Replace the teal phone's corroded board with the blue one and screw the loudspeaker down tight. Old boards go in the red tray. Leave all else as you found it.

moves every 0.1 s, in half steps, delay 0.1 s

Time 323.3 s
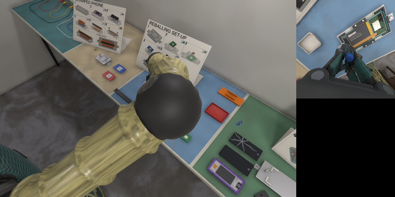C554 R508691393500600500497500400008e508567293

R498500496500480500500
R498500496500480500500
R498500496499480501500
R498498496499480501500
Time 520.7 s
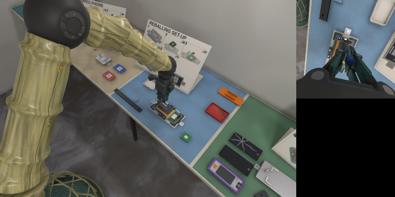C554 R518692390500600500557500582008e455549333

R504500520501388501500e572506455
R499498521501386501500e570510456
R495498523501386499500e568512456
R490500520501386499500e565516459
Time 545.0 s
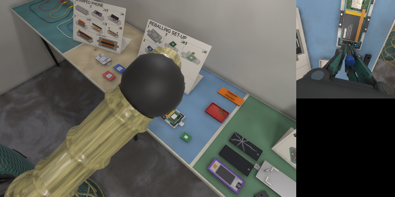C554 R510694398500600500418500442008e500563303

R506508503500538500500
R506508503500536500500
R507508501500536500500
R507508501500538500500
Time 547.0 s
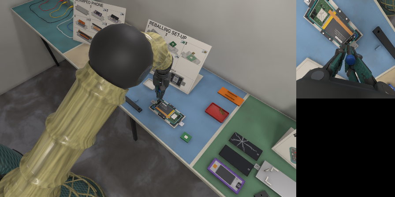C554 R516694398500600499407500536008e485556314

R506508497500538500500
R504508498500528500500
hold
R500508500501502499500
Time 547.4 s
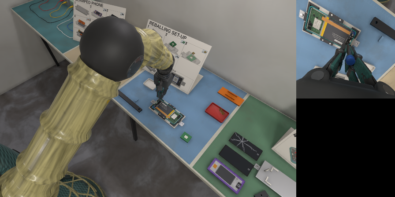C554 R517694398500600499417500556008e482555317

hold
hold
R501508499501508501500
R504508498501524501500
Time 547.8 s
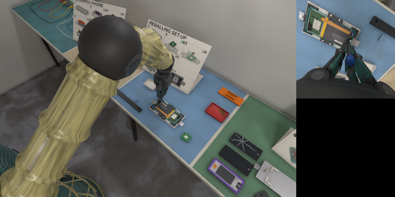C554 R517694398500600499418500557008e482555317

R504508496501534499500
R504508496501536499500
R504508496500536500500
R505508494500536500500
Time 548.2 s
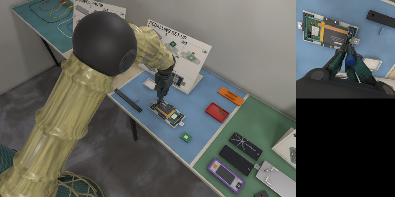C554 R518694397499600500435499576008e479554319

R503508494500536497500
R503508494500536497500
R503508494500538500500
R504508493500538500500
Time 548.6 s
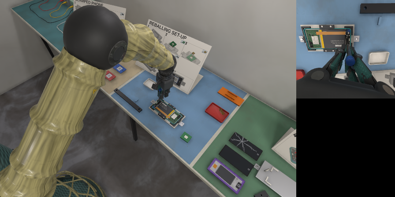C554 R519694396500600500458500591008e474552322

R503508494500528497500
R501508499500512497500
hold
R500508500500500500500
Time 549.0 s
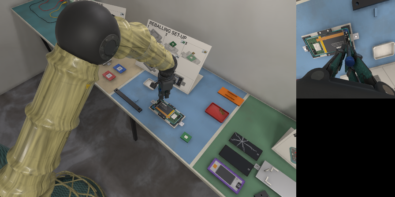C554 R519694395500600500474500596008e472552324

hold
R499508499500508500500
R498508496500522500500
R498508493500532497500
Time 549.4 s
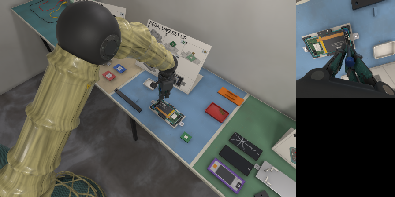C554 R519694394499600500479500598008e471552324

R498510493500536497500
R498510493500538500500
R498510493500538500500
R498510493499536499500
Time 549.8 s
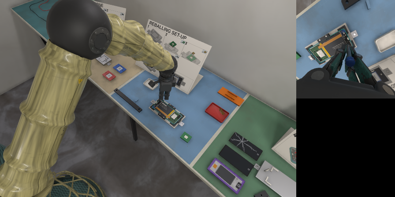C554 R519694393499600501506499600008e466551327

R498508493499536499500
R497508492499538499500
R495510493499538499500
R496510496499528499500
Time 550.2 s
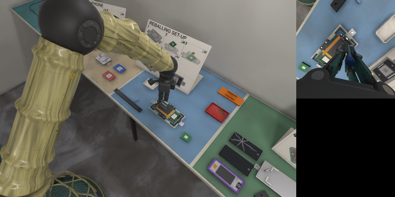C554 R519694391500600500533500594008e460551331

hold
R500508500500504500500
hold
hold
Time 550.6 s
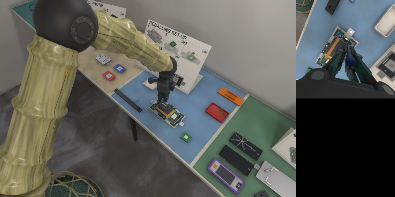C554 R519694391499600501542500591008e459551331

R499498501
R497496500
hold
R499498499
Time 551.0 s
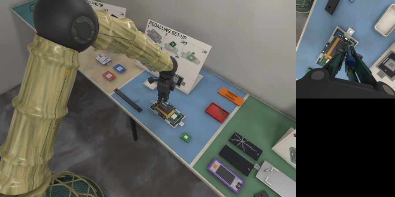C554 R519694391499600500542500591008e459551331

hold
hold
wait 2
R499498501
R499496501500492500500
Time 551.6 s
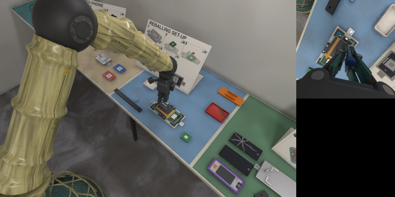C554 R519693391500600500542500591008e459550332

R497496503500458500500
R496498504500424500500
R495500506500408500500
R490500507500406500500
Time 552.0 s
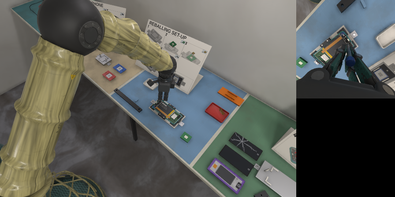C554 R518693392500600500496500600008e466550326

R485498508501406501500
R483498506501412501500
R492500503500444500500
R496500502
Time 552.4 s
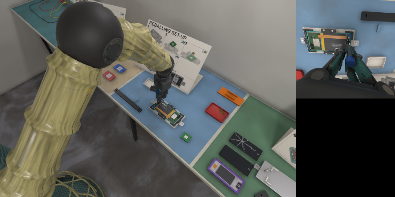C554 R516693393500600500440500580008e474550319

R496500502500498500500
R497498500
hold
hold
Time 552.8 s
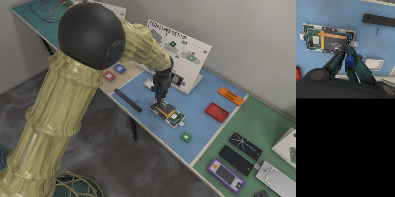C554 R515693393500600500439500580008e474550319

hold
hold
R500502500
R500506500
R499506501
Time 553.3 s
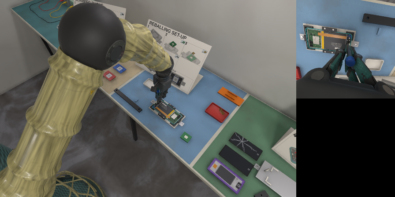C554 R515693393500600500440500580008e475551319

hold
hold
hold
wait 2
R500502497500506500500
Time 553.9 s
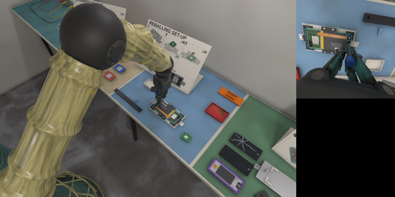C554 R515694393500600500440500580008e475551319

R501504496500516500500
R501506496500524500500
R503508497500528500500
R503508497500528500500
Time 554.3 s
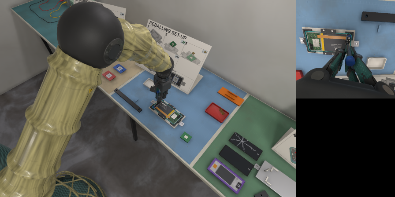C554 R516694393500600500450500587008e473551321

R503508494500526500500
R501508496501520499500
R500508497500510497500
hold
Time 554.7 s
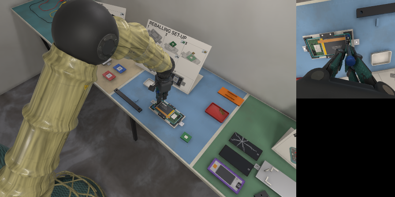C554 R516694392499600500465499594008e470550322

R500508500500502500500
hold
hold
R500494500
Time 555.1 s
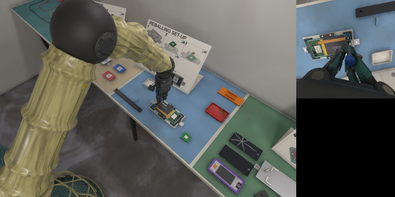C554 R516694392499600500466500594008e470550322

R500488500
R500472500
R500462500
R499472501
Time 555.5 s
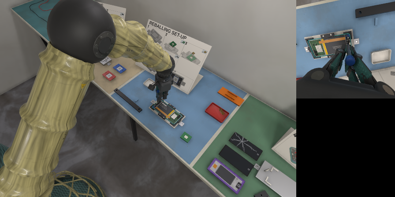C554 R516690392499600500466500594008e468547320

R499490501
hold
hold
hold
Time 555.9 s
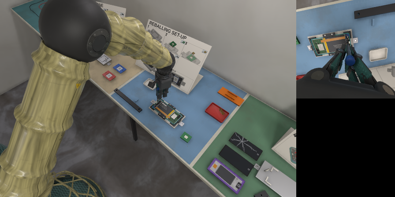C554 R516688392499600500466500594008e468547320

R499466501
R492436506500496500500
R459438527506484503500
R423462551512470505500
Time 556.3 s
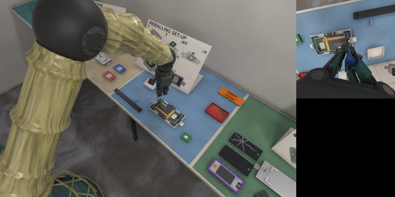C554 R515679393499600501463499593008e465542316

R405488568513464507500
R398500572516460506500
R395504572517458505500
R394504571517460505500e519514506
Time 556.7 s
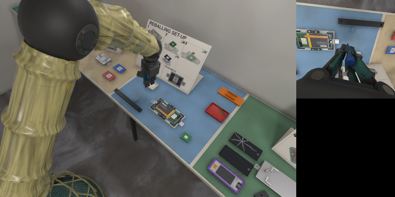C554 R494677408494599510439488579008e465542316

R395506572519460506500e522518509
R397506574520460505500e518522516
R395506572520460502500e512522522
R393504572521460501500e511524526
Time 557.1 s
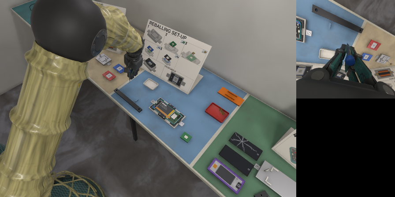C554 R471678423487597520419478555008e467546320

R394504574523460499500
R395504575524462500500
R395506572523462499500
R395506572524462498500
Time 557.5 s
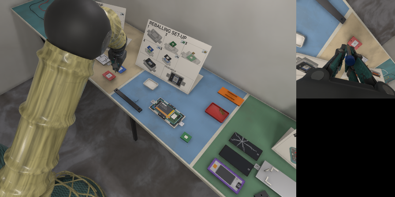C554 R448679439480593530407472525008e467552328

R395504572525462496500
R395504572527462495500
R394504574527464495500
R394504574527466495500
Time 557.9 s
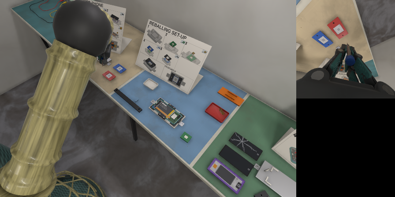C554 R426680455474588540403475493008e463559338

R395506572527466492500
R395506572528466490500
R394504574529466489500
R397508571529468489500
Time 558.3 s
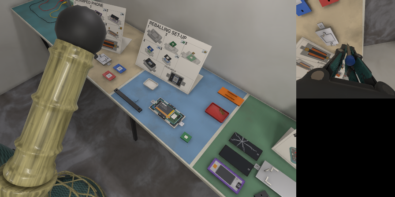C554 R403681470468582548408485464008e455568350

R408520565527472492500
R424534553522476493500
R456550530515486495500
R485556511
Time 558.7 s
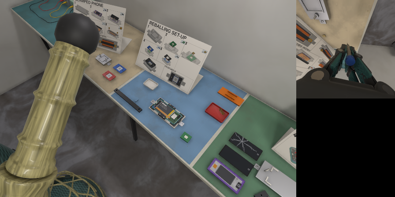C554 R385686483463575555416499446008e449579360

R499536501
hold
hold
R499500499
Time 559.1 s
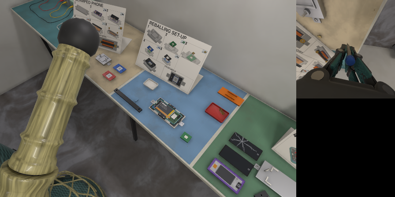C554 R384692484463574556416500445008e448581362

hold
hold
hold
hold
R500522500
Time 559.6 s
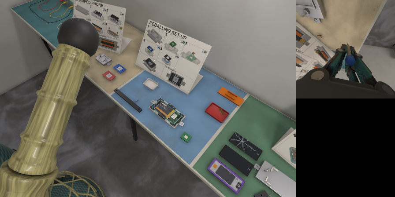C554 R384692483463574556416500445008e448581362

R501544499
R503544494
R505528491
R507522487
